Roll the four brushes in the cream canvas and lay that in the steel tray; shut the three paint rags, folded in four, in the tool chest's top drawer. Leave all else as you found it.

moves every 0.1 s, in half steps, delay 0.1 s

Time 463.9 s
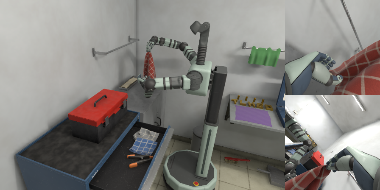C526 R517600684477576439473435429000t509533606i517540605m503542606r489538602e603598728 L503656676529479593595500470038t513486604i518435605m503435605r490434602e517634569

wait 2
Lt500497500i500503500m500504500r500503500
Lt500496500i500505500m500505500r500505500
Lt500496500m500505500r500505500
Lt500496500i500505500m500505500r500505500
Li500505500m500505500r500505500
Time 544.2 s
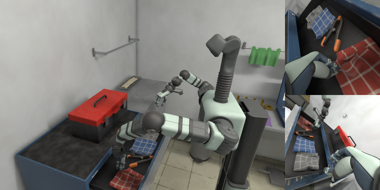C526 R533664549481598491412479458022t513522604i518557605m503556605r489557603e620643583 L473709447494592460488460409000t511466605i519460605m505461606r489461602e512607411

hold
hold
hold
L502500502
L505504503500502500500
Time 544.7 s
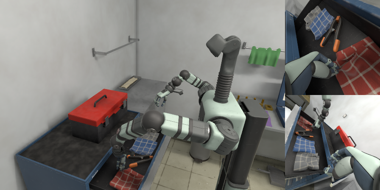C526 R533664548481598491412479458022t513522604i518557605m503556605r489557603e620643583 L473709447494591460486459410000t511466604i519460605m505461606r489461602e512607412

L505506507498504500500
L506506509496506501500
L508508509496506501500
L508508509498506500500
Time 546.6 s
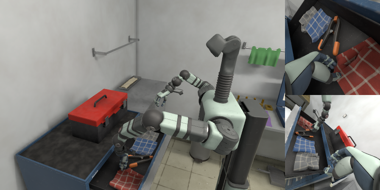C526 R533664549481598491412479458022t513522604i518557605m503556605r489557603e620643583 L475711451491590457481456412023t513479604i517442605m503443605r489444602e512609417

hold
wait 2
L502494502
L503488508
L506480513
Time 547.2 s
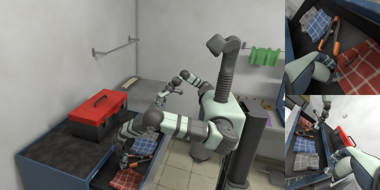C526 R533664548481598491412479458022t513522604i518557605m503556605r489557603e620643583 L475711451491590457481456412022t513478605i517443605m503443606r489443602e512609417

L509476515
L508472511502498500500
L507472507504494499500
L507470503504490499500
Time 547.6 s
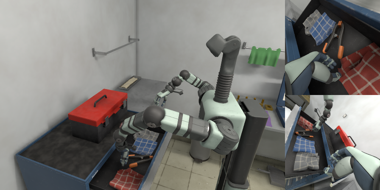C526 R533664549481598491412479458022t513522604i518557605m503556605r489557603e620643583 L476706455492590458482457412022t513478605i517443605m503443606r489443602e513605418

L506468499506488499500
L508468497506488499500
L508468497506490501500
L508474497506492499500
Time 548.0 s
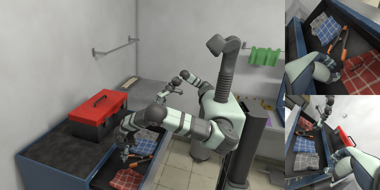C526 R533664548481598491412479458022t513522604i518557605m503556605r489557603e620643583 L477699455495592461489460409022t513478605i517443605m503443606r489443602e514601414

L506480497504492499500
hold
L502496498
hold
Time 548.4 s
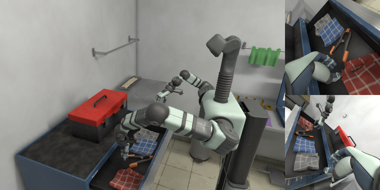C526 R533664549481598491412479458022t513522604i518557605m503556605r489557603e620643583 L478696455497593463493462408022t513478605i517443605m503443606r489443602e515598411

hold
Lt500501500i500499500m500501499
Lt499508502i499491502m500507495r501504498
Lt500519501i498479501m501516481r501515488
Lt500527499i496473498m501517469r502524470
Lt500525497i496478497m501510467r502517462
Lt500516497i498487497r501507468
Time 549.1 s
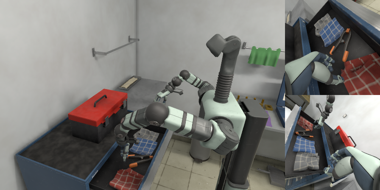C526 R533664549481598491412479458022t513522604i518557605m503556605r489557603e620643583 L478696455497593463493462408046t512499606i515419606m504461580r491464581e515598411

Li499495499m501501490
Lm500501495
Lm500501497r500499498
hold
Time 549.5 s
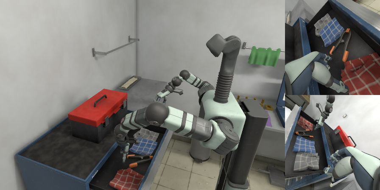C526 R533664549481598491412479458022t513522604i518557605m503556605r489557603e620643583 L478696455497593463493462408061t512510603i513411604m505463564r491467556e515598411

L502498498500498500500t500492502i499502501r500500499
L504500497502492500500t500489502i499506502
L504502497506484501500t500487501i499509501
L503504495509474503500t500488500i500510501e494512467
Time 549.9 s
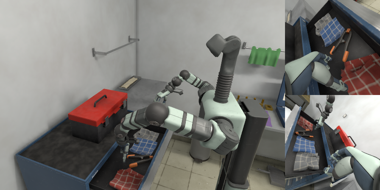C526 R533664549481598491412479458022t513522604i518557605m503556605r489557603e620643583 L478696455498593463495463407053t512505604i512413605m505463563r491466555e515598411

L503504495511468504500t500490500i500510500
L505506495511464504500t500490500i500510500
L507506495511464502500t500490500i500510500
L505504495511466502500t500489500i500510500
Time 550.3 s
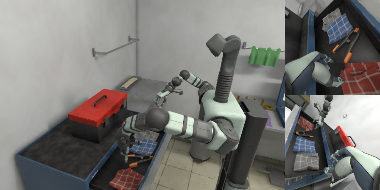C526 R533664548481598491412479458022t513522604i518557605m503556605r489557603e620643583 L479697455504595470517470406033t512491605i512427606m505463563r491466555e515600403

L505504495511466504500i500510500
L505506495511464504500t500500499i500504499
L505506495511464504500t500502500i500502500
L505508495511466504500t500499500i500503500
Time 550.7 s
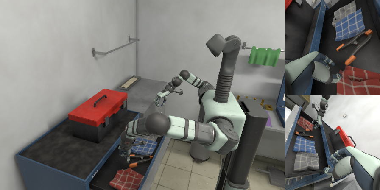C526 R533664549481598491412479458022t513522604i518557605m503556605r489557603e620643583 L480699454508597479542478412018t512481605i512438605m505463563r491466555e515601396

L505512495511466504500t501493499i501508499m500500499
L505516495509466506500t500499500i500501500
L505518495508466509500t500499500i500501500m501500500
L506518497508466511500t500494499i500507499m500500499r500500499
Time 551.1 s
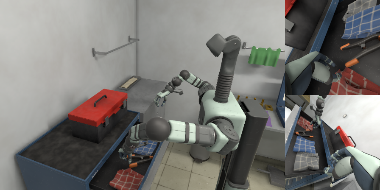C526 R533664548481598491412479458022t513522604i518557605m503556605r489557603e620643583 L481702454508599490567487427014t513480604i513441605m505463562r491466555e515604392

L506518497508466511500t500501500i500501500m500500501r500500501
L505520495508466509500t500501500
L505518495508468509500m500500501r500500501e494526499
L506514497507474507500e494524501
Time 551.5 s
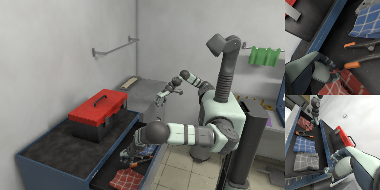C526 R533664549481598491412479458022t513522604i518557605m503556605r489557603e620643583 L481706454503600496582495443013t513479604i513443605m505463562r491466556e514607392

L504510497505482505500
hold
hold
L502498498500500500500
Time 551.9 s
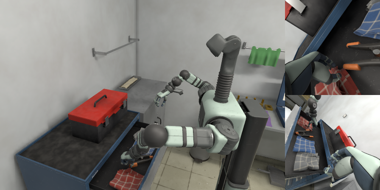C526 R533664548481598491412479458022t513522604i518557605m503556605r489557603e620643583 L481708454500600500589500455014t513480604i513442605m505463563r491466556e513610393

hold
L502500498
L502506498
L502512498500498500500
L502518498
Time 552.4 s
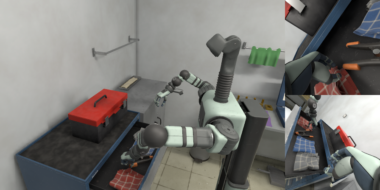C526 R533664548481598491412479458022t513522604i518557605m503556605r489557603e620643583 L481709454500600500589500455014t513480604i513442605m505463563r491466556e513611393

L500522500500496500500
L500522500
L500522500500498500500
L500516498500498500500
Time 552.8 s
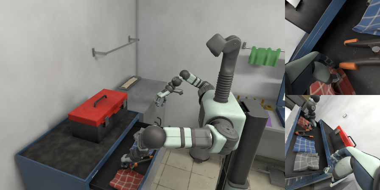C526 R533664549481598491412479458022t513522604i518557605m503556605r489557603e620643583 L481714454500600500590500457014t513480604i513442605m505463563r491466556e512614395

L502510498
hold
L502502498
hold
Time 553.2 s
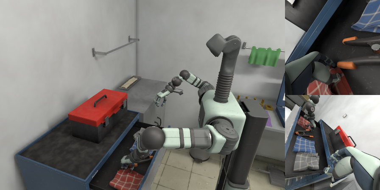C526 R533664549481598491412479458022t513522604i518557605m503556605r489557603e620643583 L481716454500600500591500458014t513480604i513442605m505463563r491466556e512616396

hold
Lt500498500i500502500
Lt500496500i500505500
hold
Lt500496500i500505500
Lt500496500i500505500
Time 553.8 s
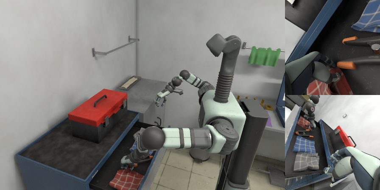C526 R533664549481598491412479458022t513522604i518557605m503556605r489557603e620643583 L481716454500600500591500458010t513477604i513446605m505463563r491466556e512616396

Li500505500
Lt500496500i501505500
Lt500496500i501506500
Lt500496500i501506500
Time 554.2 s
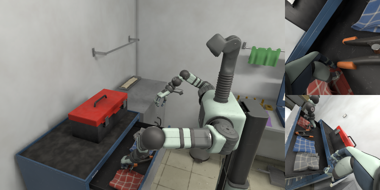C526 R533664549481598491412479458022t513522604i518557605m503556605r489557603e620643583 L481716454500600500591500458002t513473604i513452606m505463563r491466556e511616396

Lt500496500i501506499
L502500498t500495500i501507498
Lt500495500i501506498
Lt500494500
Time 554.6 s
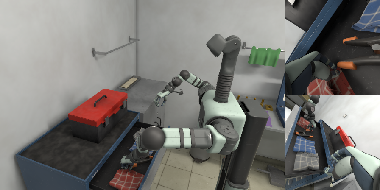C526 R533664548481598491412479458022t513522604i518557605m503556605r489557603e620643583 L481716454500600500591500458000t513470605i514457605m505463563r491466556e512616396

Lt500499500
Lt500496499i500502500
Lt501489496i501509497m500500499r500500498
Lt502482494i503515494m500500497
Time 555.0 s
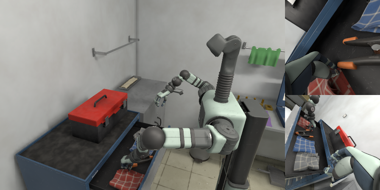C526 R533664549481598491412479458022t513522604i518557605m503556605r489557603e620643583 L481716454500600500591500458000t512469605i514456606m505463563r491466556e512616396

Lt502479492i503518492r500500497
Lm500500497
Lt502478492i504518492m500500497r500500498
Lr500500498
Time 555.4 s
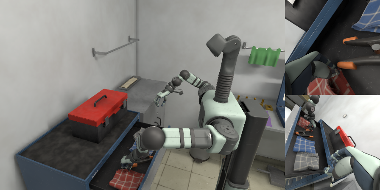C526 R533664549481598491412479458022t513522604i518557605m503556605r489557603e620643583 L481716454500600500591500458000t513468605i514458605m505463559r491466553e512616396

Lm500500497r500500498
Lr500500498
Lm500500497r500500498
Lr500499498
L502498498m500500498r500499498
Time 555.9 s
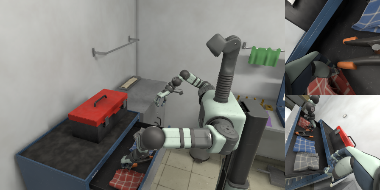C526 R533664549481598491412479458022t513522604i518557605m503556605r489557603e620643583 L481716454500600500591500458000t513467605i514458605m505463555r491466550e512616396

L503494495m500499498r500499498
L503488493
L505482493r500499499
L505478493
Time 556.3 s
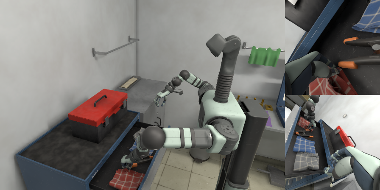C526 R533664549481598491412479458022t513522604i518557605m503556605r489557603e620643583 L481714453500600500591500458000t513467605i514458605m505462553r491465548e512615395

L505478493r500499499
L505480493
L505480493
L505482493
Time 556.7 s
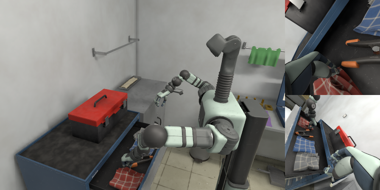C526 R533664549481598491412479458022t513522604i518557605m503556605r489557603e620643583 L482710452500600500591500458000t513467605i514458605m505462553r491464547e513612393

L505486495
hold
L502496498
hold
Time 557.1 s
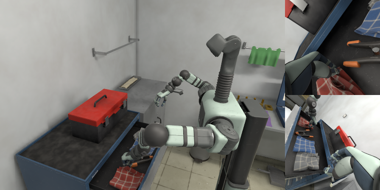C526 R533664549481598491412479458022t513522604i518557605m503556605r489557603e620643583 L483708452500600500591500458000t513467605i514458605m505462553r491464547e513609392

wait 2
Lt501484494i503513494m500500501r500500501
Lt500498498i500499499m500501505r500501504
Lt500511499i499486500m500500507r500502507
Lt500514500i499484500m500499506r500500506
Lt500515500i499484500m500500503r500501505
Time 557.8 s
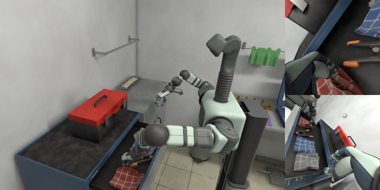C526 R533664549481598491412479458022t513522604i518557605m503556605r489557603e620643583 L483708452500600500591500458001t513471604i513451605m505463558r491466552e513609392

Lt499507500i499492500m500500502
Li500498500
Lm500500501
Li500501500m500500501
hold
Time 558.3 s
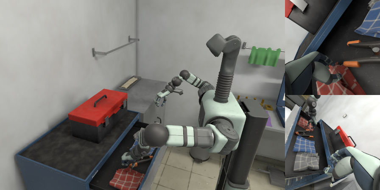C526 R533664549481598491412479458022t513522604i518557605m503556605r489557603e620643583 L483708452500600500591500458017t512481605i513440605m505463562r491466555e513609392

Lm500501501
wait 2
L502496498500506500500t500502500i500498500
L501494496498516498500
L501494494495526495500
L501494492495532493500
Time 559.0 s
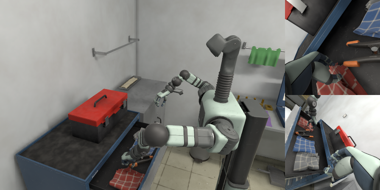C526 R533664549481598491412479458022t513522604i518557605m503556605r489557603e620643583 L483707451501600498587498451019t512483605i513439605m505464562r491466555e514608390

L501492492495534493500e507494481
L503490493493536493500
L503492493493536493500
L501492494495534493500
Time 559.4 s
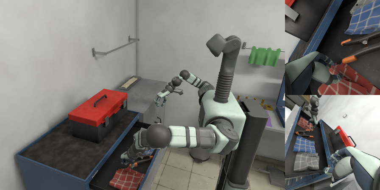C526 R533664548481598491412479458022t513522604i518557605m503556605r489557603e620643583 L483706450505600493573491433019t512483605i513438605m505464562r491466555e515607388

L501492494493534493500
L503492493493536493500
L503496493491536494500
L501498494491534496500
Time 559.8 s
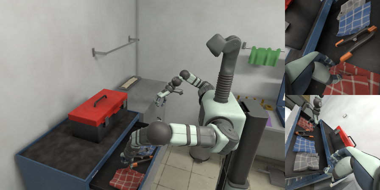C526 R533664549481598491412479458022t513522604i518557605m503556605r489557603e620643583 L483704449508599485550483415019t512483605i513438605m505464562r491466555e515604390

L501500494489534498500
L503504491488534500500
L503504493488534500500
L503502493487536498500
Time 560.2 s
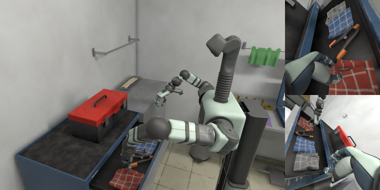C526 R533664549481598491412479458022t513522604i518557605m503556605r489557603e620643583 L483705447504597475526475407019t512483605i513438605m505464562r491466555e515602395

L501502494487536498500
L501504494490534500500
L503504493490534500500e497502527
L503502493487534498500
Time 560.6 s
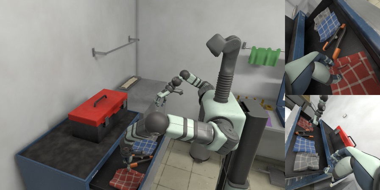C526 R533664549481598491412479458022t513522604i518557605m503556605r489557603e620643583 L483706446498594467504467406019t512483605i513438605m505464562r491466555e514601401

L505502493487534498500
L503502493488534500500
L503502493492528499500
L501502494494520499500
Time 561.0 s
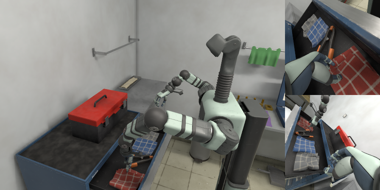C526 R533664549481598491412479458022t513522604i518557605m503556605r489557603e620643583 L483706445488591460477458412019t512483605i513438605m505464562r491466555e514601409

hold
hold
L502498498500500500500
hold
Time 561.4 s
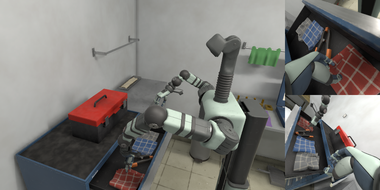C526 R533664548481598491412479458022t513522604i518557605m503556605r489557603e620643583 L483707444486590458471456415019t512483605i513438605m505464562r491466555e514601410

L502500500
L502504500
L502506498
L504510497
L504514497
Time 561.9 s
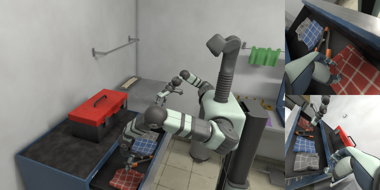C526 R533664549481598491412479458022t513522604i518557605m503556605r489557603e620643583 L483707445486590458471456415019t512483605i513438605m505464562r491466555e514601411

L504516499
L502516500
L502514498
L501514494
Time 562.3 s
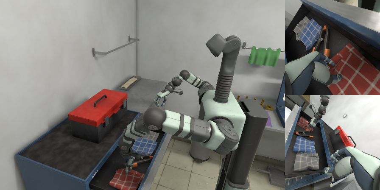C526 R533664549481598491412479458022t513522604i518557605m503556605r489557603e620643583 L483711445486590458471456415019t512483605i513438605m505464562r491466555e513604411

L500510490
L498506488
L496502489
L498500490
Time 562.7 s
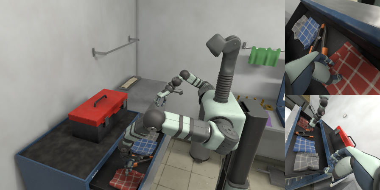C526 R533664548481598491412479458022t513522604i518557605m503556605r489557603e620643583 L483713443486590458471456415019t512483605i513438605m505464562r491466555e513606411

hold
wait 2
Lt501496500i500503500
Lt501494500i500505500
hold
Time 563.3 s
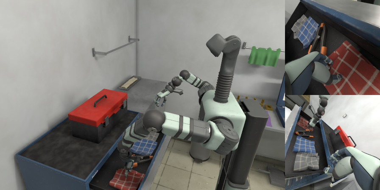C526 R533664549481598491412479458022t513522604i518557605m503556605r489557603e620643583 L482713442486590458471456415018t512482605i513439605m505464562r491466555e513606410

Lt500495500i500505500
Lt500496500i500505500
Lt500496500i500505500
Lt500496500i500505500
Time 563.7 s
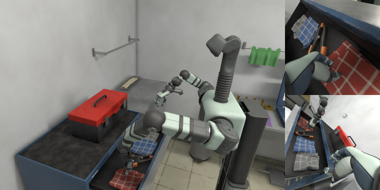C526 R533664549481598491412479458022t513522604i518557605m503556605r489557603e620643583 L482713442486590458471456415009t513476605i513445605m505464562r491466555e513606410

Lt500496500i501505500
Lt500495500i501505500
Lt500495500i501505500
Lt499495500i500505500
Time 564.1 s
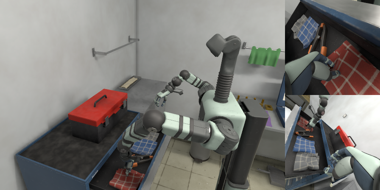C526 R533664549481598491412479458022t513522604i518557605m503556605r489557603e620643583 L482713442486590458471456415001t513471605i514451606m505464562r491466555e513606410

Lt499495500i500505500
Lt500495500i501506499
Lt500493499i501507498
Lt500492499i501507498
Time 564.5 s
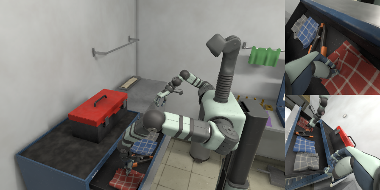C526 R533664549481598491412479458022t513522604i518557605m503556605r489557603e620643583 L482713442486590458471456415000t512468605i514454606m505464562r491466555e513606410

Lt500492498i501508498
Lt501486495i502515495m500500498r500500498
Lt502480491i504521491m500500497
L504498499500502500500t502479491i504522491r500500497
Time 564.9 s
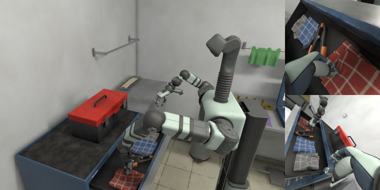C526 R533664549481598491412479458022t513522604i518557605m503556605r489557603e620643583 L482713442486590458471456415000t512467606i513454606m505464561r491466554e513606410

L506498501500504500500m500500497
L509498503500506500500r500500498
L511498506500508502500m500500497r500500498
L514496508500510502500r500500498
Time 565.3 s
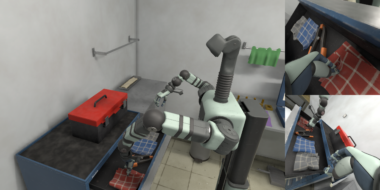C526 R533664548481598491412479458022t513522604i518557605m503556605r489557603e620643583 L483713443485590459469456416000t513467606i514456606m505463558r491466552e513605411

L514496508500510500500m500500497r500500498
L513496506500508500500r500499498
L513496506500508500500m500500498r500499498
L513496506502510500500m500499498r500499498
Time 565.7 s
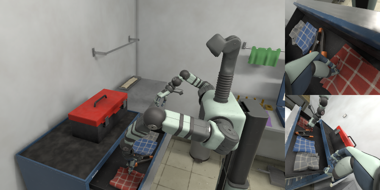C526 R533664549481598491412479458022t513522604i518557605m503556605r489557603e620643583 L486713445482590460463456418000t513467606i514456606m506463554r491466549e513603413

L513498506502510500500
L511498506500508500500r500499499
L509498504500506500500
hold
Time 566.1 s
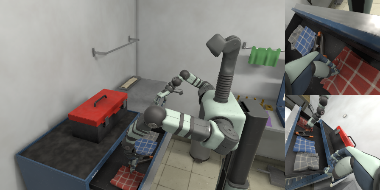C526 R533664548481598491412479458022t513522604i518557605m503556605r489557603e620643583 L488712447480590461458456420000t513467606i514456606m506462553r491465547e514603414

hold
L502498498
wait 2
L508498499502504500500
L514498498506506497500
